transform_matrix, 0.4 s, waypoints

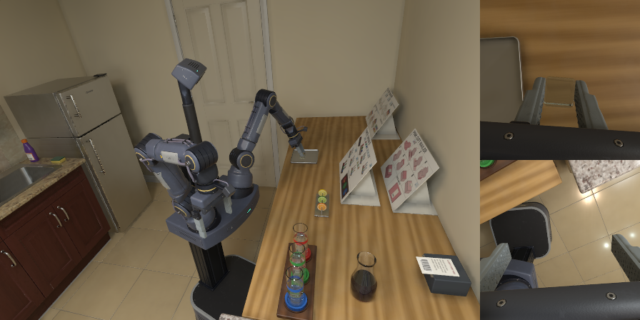R 402 -364 433, 0 0 -100, 0 -100 0, 110. L 198 644 119, 39 9 -92, 20 -98 -1, 31. Base. Camera 908 -803 991, -57 67 -48, 80 59 -13
right matrix: 1.000 0.001 0.004 0.402 0.001 -1.000 -0.001 -0.364 0.004 0.001 -1.000 0.433; gripper: 0.110
left matrix: 0.898 0.201 0.391 0.198 0.182 -0.979 0.087 0.644 0.400 -0.007 -0.916 0.119; gripper: 0.031
base: 0.000 0.000 0.000

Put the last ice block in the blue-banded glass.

right matrix: 1.000 0.001 0.004 0.402 0.001 -1.000 0.000 -0.365 0.004 0.000 -1.000 0.433
left matrix: 0.913 -0.027 0.406 0.262 -0.025 -1.000 -0.010 0.502 0.407 -0.001 -0.914 0.144; gripper: 0.026
